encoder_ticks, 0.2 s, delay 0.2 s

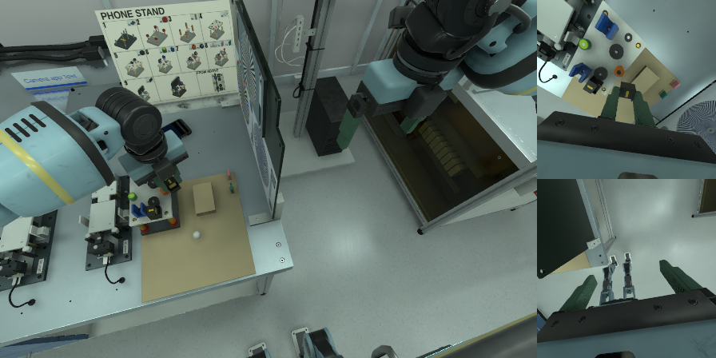R joints 108 39 -64 111 -75 115 -104, 393 -179 348, 0 0 -100, 0 -100 0, 110. L joints 108 35 -100 89 94 -82 76, 520 193 149, -1 0 -100, 39 -92 0, 25. Torso joints 492. Base. Camera 195 80 655, 46 -18 -87, -30 -95 4
3280,2488,1320,3312,1191,3359,870,110,3274,2447,906,3059,3113,1112,2917,25,492,0,0,2048

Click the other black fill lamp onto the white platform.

3279,2488,1320,3312,1191,3359,870,110,3274,2421,894,2909,3133,1117,3281,16,492,0,0,2048
